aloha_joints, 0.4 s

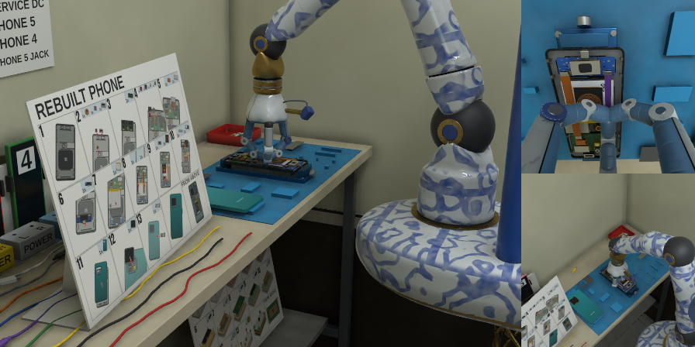R joints 14 17 11 114 -4 48 -60, 462 -32 35, 1 0 -100, 51 86 0, 0, tips 0 -5 132, 5 4 132, -6 3 132. Torso joints 403. Base. Camera -145 1287 477, 41 -86 -31, -90 -43 0
[0.239, 0.304, 0.185, 1.992, -0.072, 0.845, -1.045, 0.00, 0.000, -0.005, 0.132, 0.005, 0.004, 0.132, -0.006, 0.003, 0.132, 0.403, 0.000, 0.000, 0.000]

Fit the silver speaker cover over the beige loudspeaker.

[0.321, 0.306, 0.175, 1.933, -0.079, 0.904, -1.226, 0.18, 0.000, -0.023, 0.133, 0.021, 0.013, 0.133, -0.021, 0.012, 0.133, 0.403, 0.000, 0.000, 0.000]
